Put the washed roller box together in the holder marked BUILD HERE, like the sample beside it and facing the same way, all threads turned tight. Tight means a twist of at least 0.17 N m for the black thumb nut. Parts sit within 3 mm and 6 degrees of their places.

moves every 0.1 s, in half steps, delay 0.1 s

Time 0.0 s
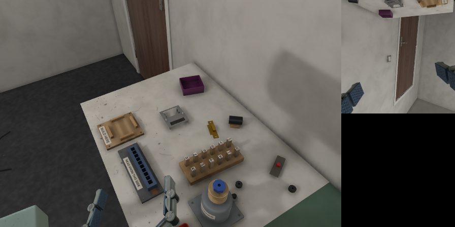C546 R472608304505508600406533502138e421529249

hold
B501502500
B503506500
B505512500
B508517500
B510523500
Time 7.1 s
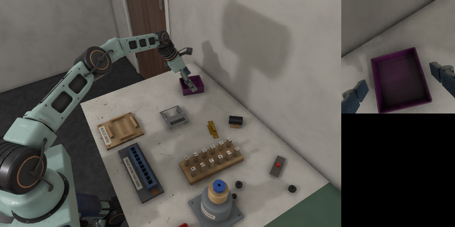C546 R513684483549587508517499402123e429602407

R503506503
hold
hold
R500498500501500499471
hold
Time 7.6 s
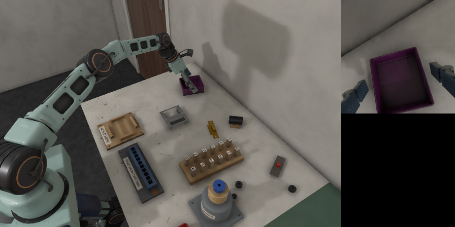C546 R514685484549587509517500402123e430604407

R499500499500500500500
hold
hold
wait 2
R500500500500500500496
hold
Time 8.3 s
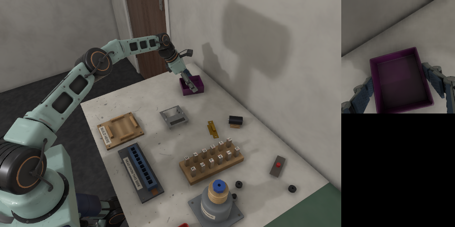C546 R513685484550586509517500402097e429603407

hold
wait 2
R500478500497494503500
R500454500497486506500
R496434499494478508500
R490434493493470510500
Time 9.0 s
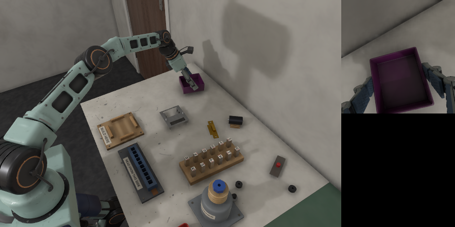C546 R513680484548587510522499403097e430600407

R476450482493466510500
R461470469493466510500
R446486460491466508500
R439496453491466508500
R437500450493466510500
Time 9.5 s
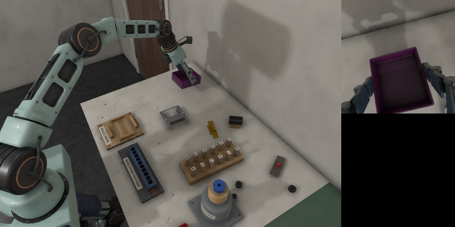C546 R507669479537591516548496412097e427577401

R437500447496464510500
R438500449497464508500
R438500449496464507500e496440456
R439498450496466507500e499448456
R438498449499464507500e506450449
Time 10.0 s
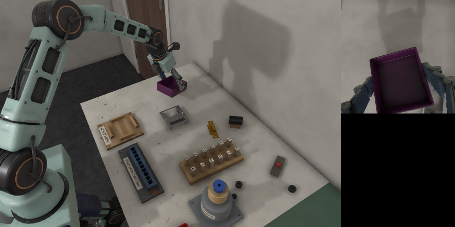C546 R489669464523595523577497436097e425557389

R438498449501464507500
R438498449501464507500
R439500450500464506500
R438500449501462504500
R441498449504464504500
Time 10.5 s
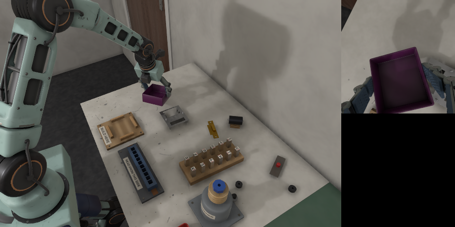C546 R472669450509595529594501466097e427545374

R442498450506464506500
R441498452506464506500
R439500450506464503500
R438500449508464503500
R439500450510464501500
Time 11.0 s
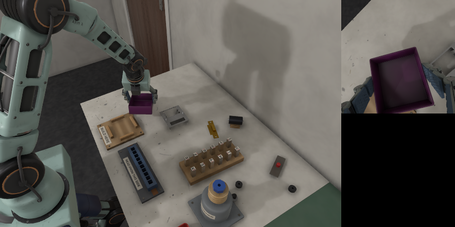C546 R455669436495594535600505499097e432538359

R441500449510464501500
R441500449510466501500
R444502452511466503500
R448508456511466503500
R465516473510472501500
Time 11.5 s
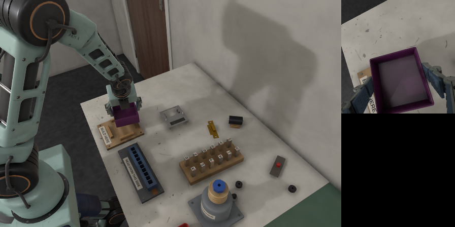C546 R439669423483590540595504532097e438535343

R483522489508480500500
R494518497504490501500
R499506499501496501500
hold
hold
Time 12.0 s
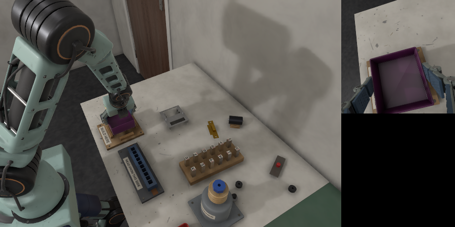C546 R434673419475587543588502547097e448540338

R500512503501502499500
R499524507501502496500
R500530506
R499532501
R500528500
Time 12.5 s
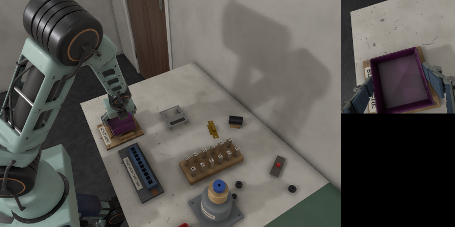C546 R434677420477587543589500547097e451543341

R501524499
hold
R500504500
hold
hold
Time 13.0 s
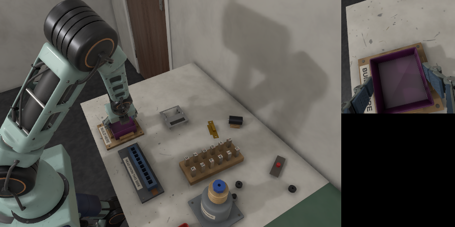C546 R434682420477587543589500546097e456547343

R500500500500500500517
hold
hold
hold
hold
hold
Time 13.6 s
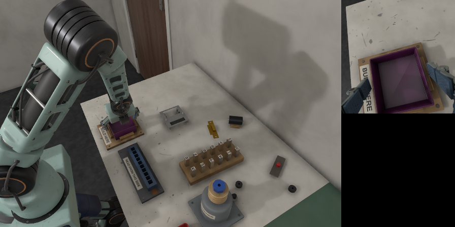C546 R434682420477587543589500546114e456547343

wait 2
R500476500
R507454501500500500519
R534452506499502499500
R566466513
R588482517497502500500e493496510
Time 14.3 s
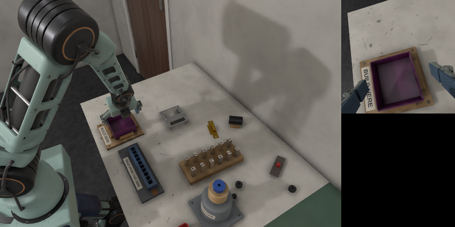C546 R439674421478588543589500546128e449541340

R599494517496502499500e506508520
R600500519494502497500
R600502519497504497500
R598504519497504497500
R599506517496504496500
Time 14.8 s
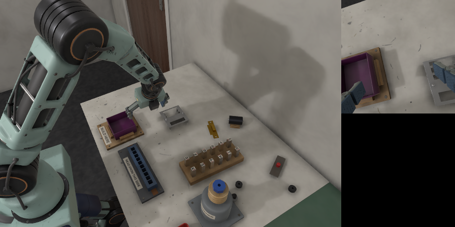C546 R466673425480589540590501544133e452544344

R598512519
R592516516497502497500
R575518513497504497500
R554514512
R525508506
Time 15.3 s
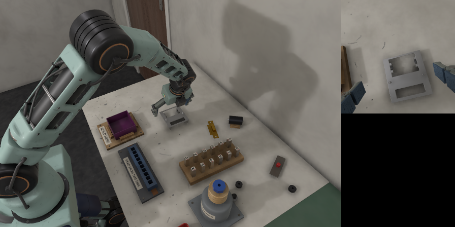C546 R488676429482591537591501542133e461554350

hold
R500500500
hold
R500504500499500499489
R499520501
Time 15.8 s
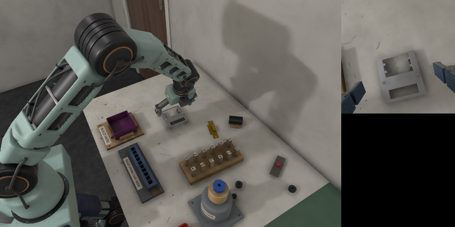C546 R491677429483591537591500541133e462556350

R499536504
R500540506
R499534507
R499526507
R499516504
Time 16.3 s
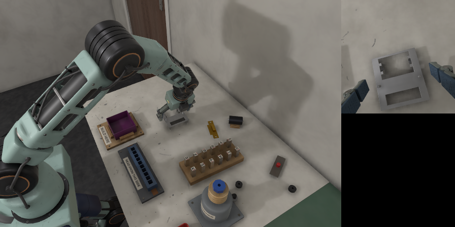C546 R491686431483591537591500542122e465561353

hold
hold
R500498500500502500473
hold
R500500500
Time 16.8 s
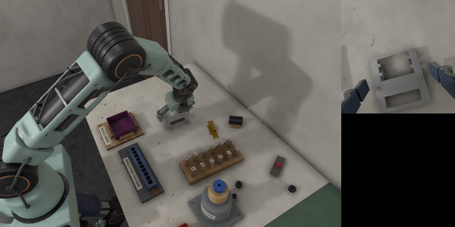C546 R491687431484591537591500541117e465562354

hold
hold
R500500500500498500496
hold
hold
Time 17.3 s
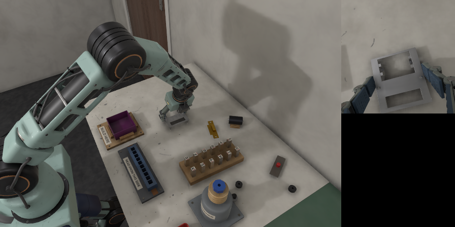C546 R491687431483591537591500541097e465562354

R499486501497506500500
R496472501496512501500
R489468500491520506500
R484478499487528507500
R483484500486532508500
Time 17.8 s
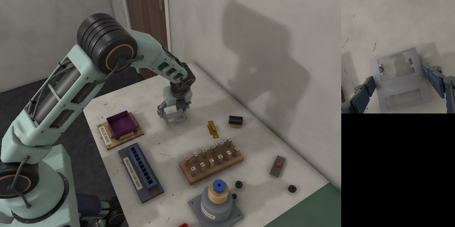C546 R489682431485593534595504530097e461558355

R483484503486532508500
R483486503486532506500
R482486501486534506500e456480532
R482484501486534506500
R483484500487534504500
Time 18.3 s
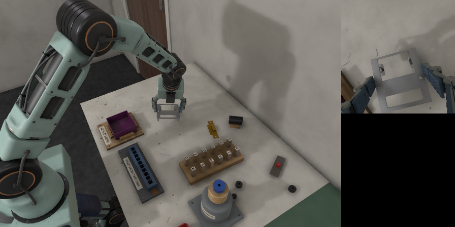C546 R484679432489596526599512498097e451552363

R483486500487534504500
R482488501487534504500
R482488501489534503500
R482488501489534503500
R482488501489534503500
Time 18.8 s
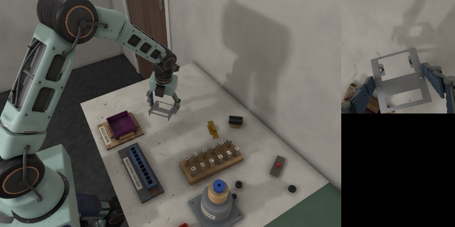C546 R480675432493598519594513468097e441548369

R482490501487534501500
R482490501489536500500
R479492501490536501500
R479494501490534501500
R480494500490534499500
